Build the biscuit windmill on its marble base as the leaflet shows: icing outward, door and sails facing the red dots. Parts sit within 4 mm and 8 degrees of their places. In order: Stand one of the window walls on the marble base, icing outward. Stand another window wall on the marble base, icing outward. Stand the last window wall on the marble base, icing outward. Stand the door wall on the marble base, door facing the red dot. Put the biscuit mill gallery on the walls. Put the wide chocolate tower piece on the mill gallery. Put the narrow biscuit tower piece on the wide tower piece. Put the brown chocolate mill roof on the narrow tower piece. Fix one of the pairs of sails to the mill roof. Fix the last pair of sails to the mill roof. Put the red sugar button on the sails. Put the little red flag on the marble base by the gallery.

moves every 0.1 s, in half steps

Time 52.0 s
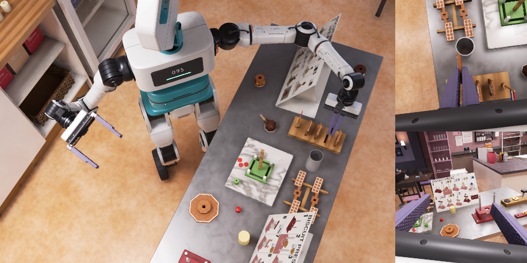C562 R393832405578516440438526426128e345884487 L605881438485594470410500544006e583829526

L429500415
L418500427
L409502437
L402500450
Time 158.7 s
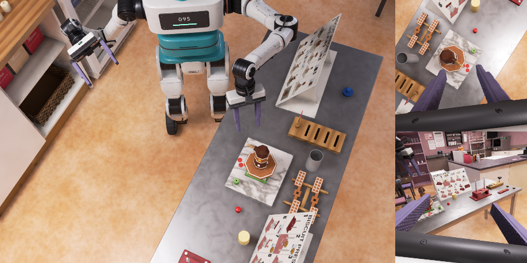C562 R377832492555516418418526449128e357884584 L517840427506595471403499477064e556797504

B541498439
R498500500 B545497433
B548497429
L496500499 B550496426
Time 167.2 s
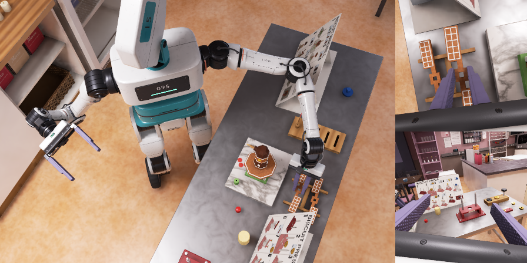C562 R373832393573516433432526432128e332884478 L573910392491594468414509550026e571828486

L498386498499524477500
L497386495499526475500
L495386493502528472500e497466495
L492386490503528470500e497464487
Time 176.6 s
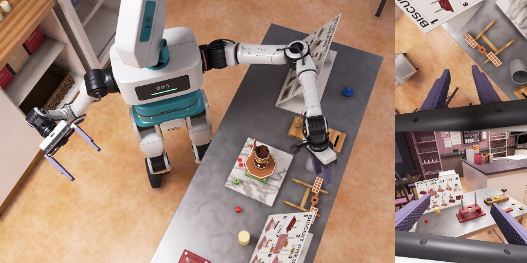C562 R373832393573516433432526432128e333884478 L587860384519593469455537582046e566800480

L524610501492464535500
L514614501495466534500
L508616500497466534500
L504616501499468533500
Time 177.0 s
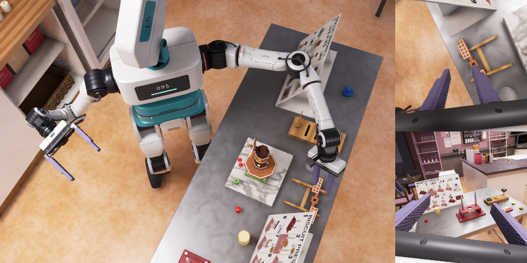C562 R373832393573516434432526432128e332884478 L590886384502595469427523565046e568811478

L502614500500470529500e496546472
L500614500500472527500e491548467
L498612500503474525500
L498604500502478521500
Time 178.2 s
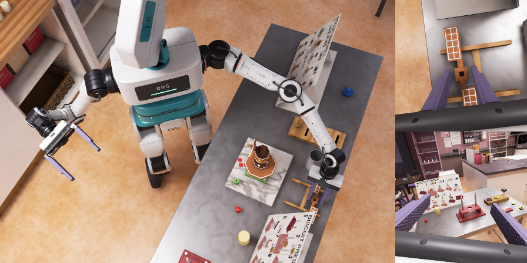C562 R373832393573516433432526432128e332884478 L590925385485594470410500543042e562833464

L500506500500500498497
hold
L500500500500500500497
hold
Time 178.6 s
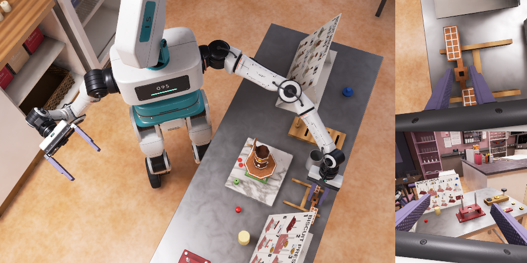C562 R373832393573516433432526432128e332884478 L590925385486594470410500543036e561834463

L500500500500500500497
hold
L500500500500500500497
hold
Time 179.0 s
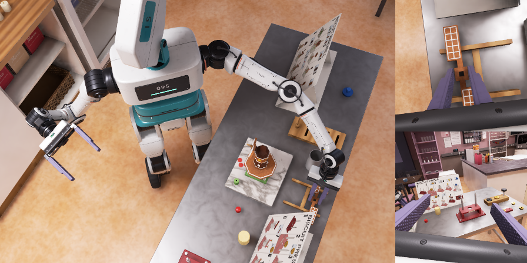C562 R373832393573516433432526432128e332884478 L590925385486594470410500543030e561834463

L500500500500500500497
hold
L500498500500500500497
hold
L500500500
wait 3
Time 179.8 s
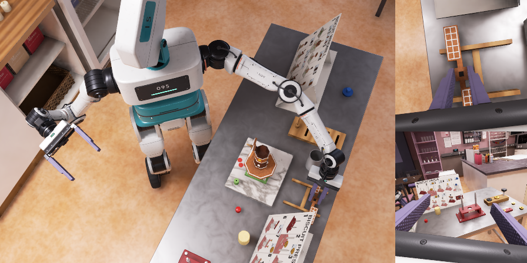C562 R373832393573516433432526432128e332884478 L590925385486594470410500543027e561834463

L501470496498500500500
L501438488497500497500
L500414471495500495500
L498402452493502494500
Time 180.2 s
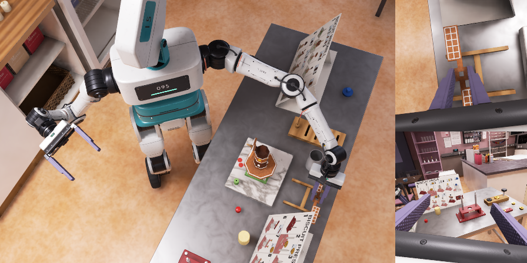C562 R373832393573516433432526432128e332884478 L590913381488594467410503543027e564827466

L499400438491502494500
L500400434491500494500
L500396443491500494500
L500392455490500492500e490448490
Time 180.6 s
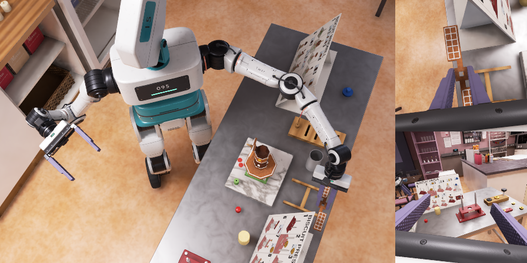C562 R373832393573516433432526432128e332884478 L590890368492592461410511543027e560819460

L502386472488500489500
L501382488488500491500
L502386509490500492500
L503388523490500492500
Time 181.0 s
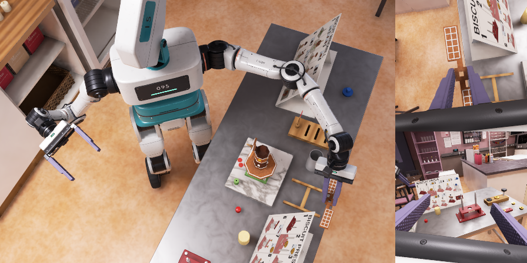C562 R373832393573516433432526432128e332884478 L591864365499588453412521542027e562806466

L503392542490500492500
L503398554490500492500
L504400558491500494500
L502402556493500494500e511480560
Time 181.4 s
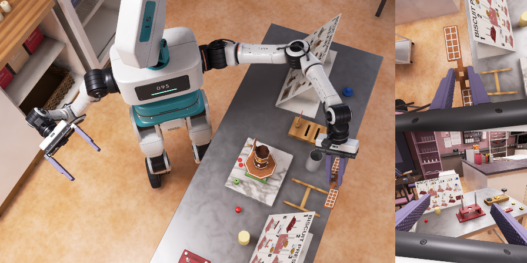C562 R373832393573516434432526432128e332884478 L591841376505584446413531539027e567800483

L502410539495500495500e502476537
L501424523497500497500e495476513
L500456508
hold
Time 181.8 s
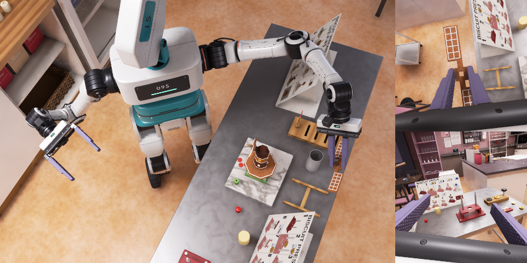C562 R373832393573516433432526432128e332884478 L592825382508582443414534538027e567795488

hold
hold
B499500501
B495500509
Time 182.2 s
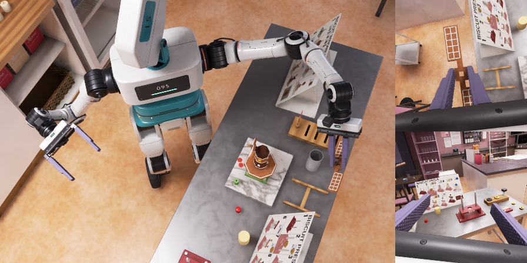C562 R374832393573516434432526432128e332884478 L592825382507582443414534538027e567795488

B489500524
R502498502 L503498507 B481499541
B474499554
L501498506 B470499562
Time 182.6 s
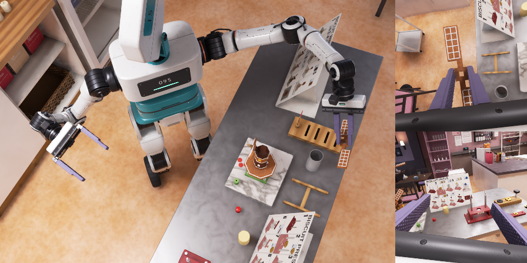C562 R384832394580516442440526424128e333884474 L602825409514582445410534528027e565795511

R500500502 B469498564
B471498561
B475498552
B481499540
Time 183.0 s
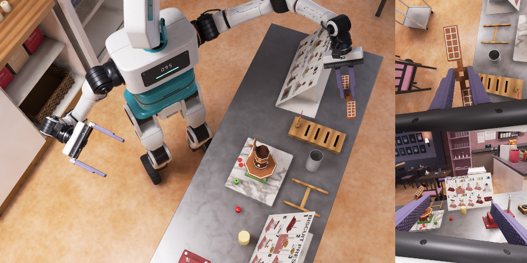C562 R400831399589516458455526414128e336884468 L612825454524582448407534511027e557795548

B489500525
L499502494
R498502498 L500502492
hold
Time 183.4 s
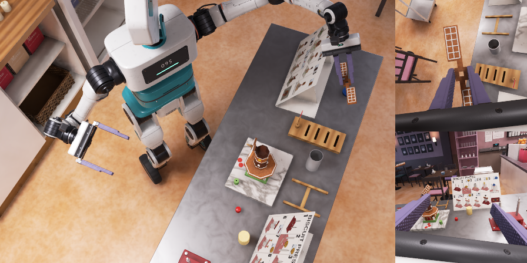C562 R404832401591516462459526413128e337884467 L613825464526582449406534507027e554795556

hold
hold
hold
R500500498
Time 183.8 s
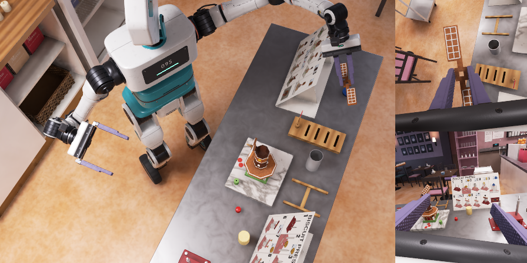C562 R404832401591516462459526413128e337884467 L613825464526582449406534507027e554795555

hold
hold
L465506490501506494500
L431514481501510486500
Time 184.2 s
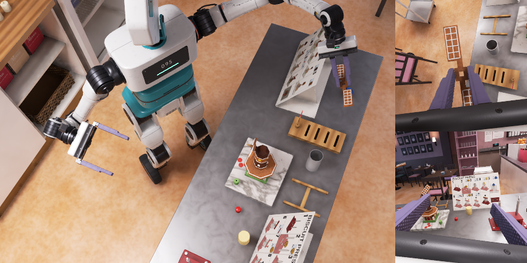C562 R404832400591516462459526413128e337884467 L608826462527582449408537510027e554796557

L407516476500514480500
L397518475503520478500
L393520473504522474500
L392520470504522470500e495496511
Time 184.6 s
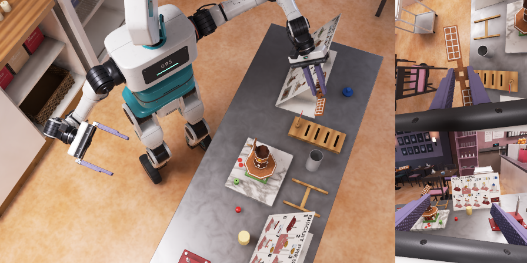C562 R404832401591516462459526413128e337884467 L585830456536576446419554523027e553799564

L392518470507524469500
L391518472507524467500
L393520473509524467500
L396520471510524465500
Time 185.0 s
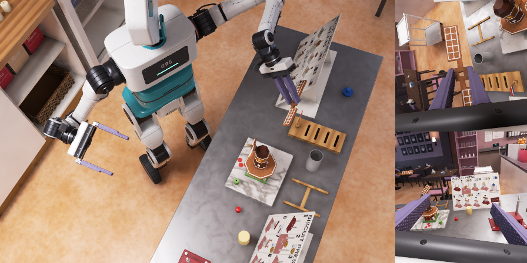C562 R404832401591516462459526413128e337884467 L561834450546569443442571539027e553795561

L394520471510524463500e489446438
L393520473512522464500
L395516473512520464500
L394518471514520464500
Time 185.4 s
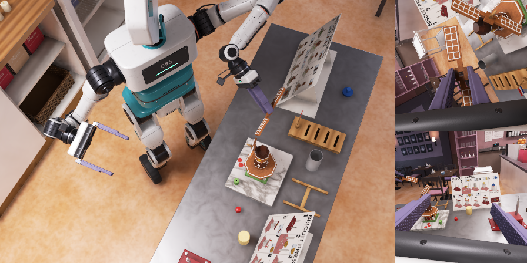C562 R404832401591516462459526413128e337884467 L538838443555559441471580553027e549782543

L394518471514518464500e433434369
L398522471514516464500e415444365
L408540470514516466500e411472364
L429564470515514468500e413504366
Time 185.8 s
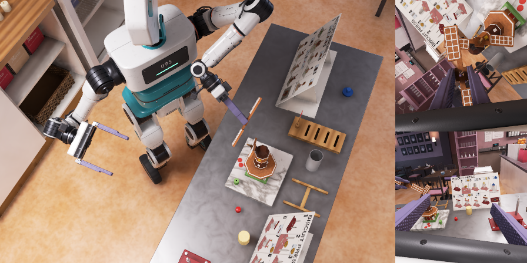C562 R404832401591516462459526413128e337884467 L516846436562550440500577564027e532771512

L465588472515512470500e430532382
L495598474512510474500e451550405
L514582481508508483500e474548439
L521558486506506489500
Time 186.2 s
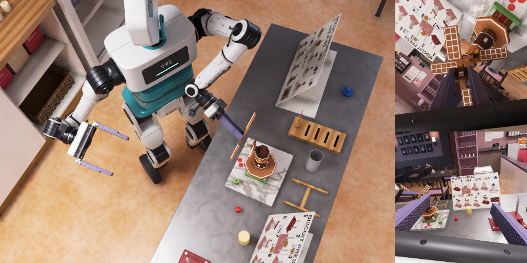C562 R404832400591516462459526413128e337884467 L516865431567544440517570569027e520780490

L516532491
L509510496
L504500499
L502500500500500500500
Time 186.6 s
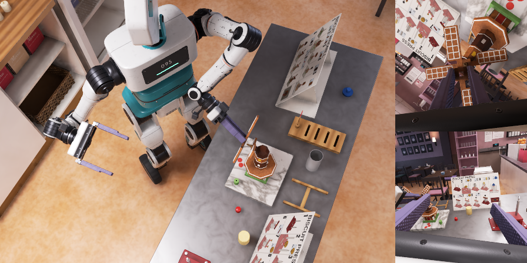C562 R404832401591516462459526413128e337884467 L517867430567543439518569570027e520783489

hold
hold
L495518497
L492536492
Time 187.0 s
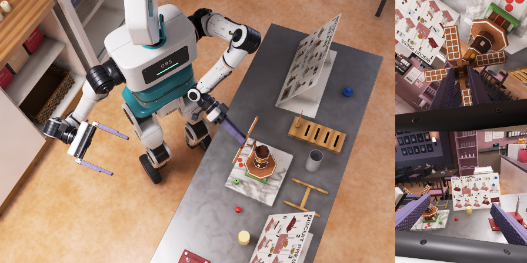C562 R404832401591516462459526413128e337884467 L517870430567544440518569570027e520784488

L498530489
L508514492
L509504498
L504500499
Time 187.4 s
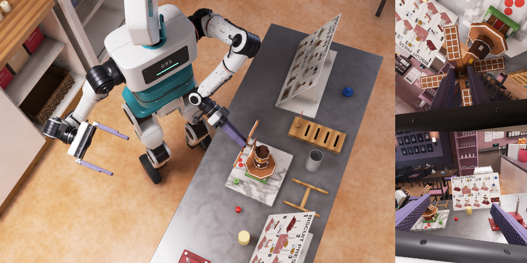C562 R404832401591516462459526413128e337884467 L518873428567543440518569570027e520787485

hold
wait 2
L504500499
L507502495
L509502496
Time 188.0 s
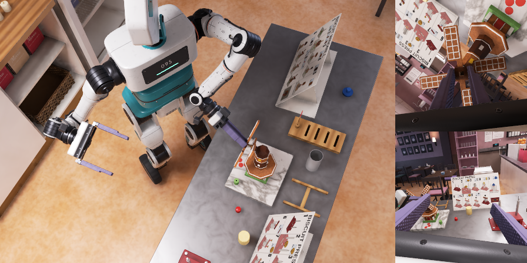C562 R404832401591516462459526413128e337884467 L519873428567543439518569570027e520787486

L509502496
L509502496
L509502496
L507502495
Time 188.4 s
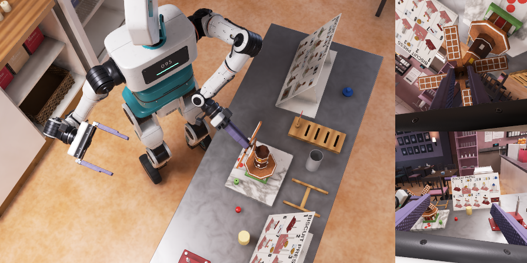C562 R404832401591516462459526413128e337884467 L521874427567543440518569570027e521788486

L507502495
L509502496
L509502496
L509502496
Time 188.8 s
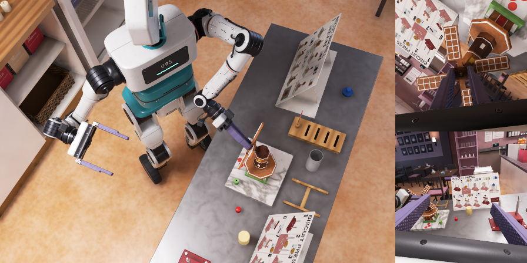C562 R404832401591516462459526413128e337884467 L523874426567543439519569570027e522788487

L509502496
hold
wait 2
L502500498
L500500498
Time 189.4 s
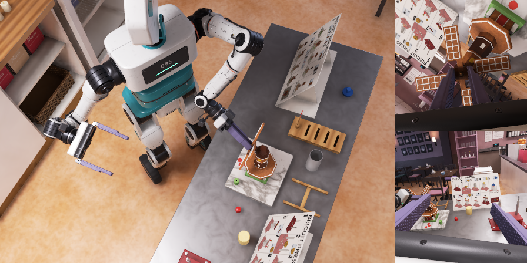C562 R404832401591516462459526413128e337884467 L523874426567543439519569570027e523788487

L498500498498500500500
L501500496
L505502497
L509502496
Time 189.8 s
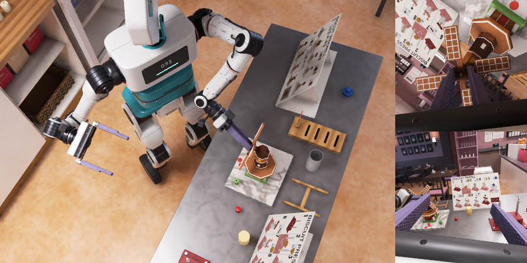C562 R404832401591516462459526413128e337884467 L523874425567543439519570569027e523788487

L510502494
L500500500
L500500500
hold
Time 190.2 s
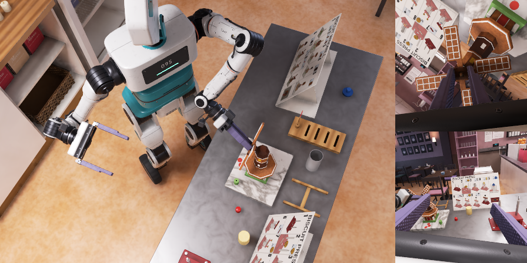C562 R404832400591516462459526413128e337884467 L523874425567543439519570569027e523788487

hold
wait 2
L500500500500500500509
hold
hold
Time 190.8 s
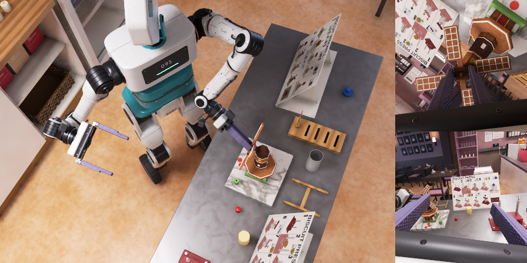C562 R404832401591516462459526413128e337884467 L523874425567543439519570569036e523788487

hold
R505504495 L496500501
R526522475499498504500 L479496510
R549540455500496510500 L466486517499498506500
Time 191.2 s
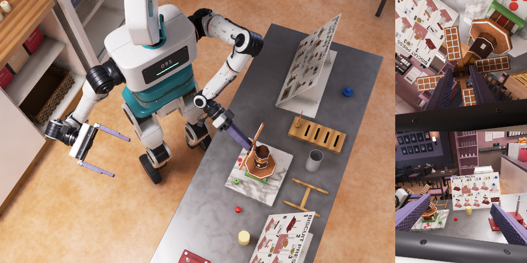C562 R407834398591517463460526412128e337884466 L521874426567543439519570569036e522788486

R564554442499496514500 L468458515487490522500
R572560434499494516500 L475434513477484538500
R576564435498494520500 L481430512473478547500
R579566439497494522493 L483434511473476549500
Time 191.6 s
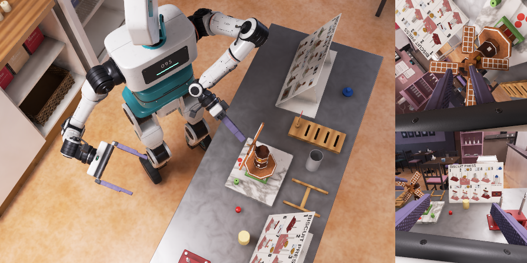C562 R422847385590528467461520410128e336880455 L515862430562551440492580559036e528782496

R580568444497492522500 L483438511473474549500
R583568449497490522474e522478427 L487444512475472550500e537488555
R587570458497490522500e538482429 L495448515477472550500e537492557
R590570464497490524481e550486431 L504454519477470548500e540502560
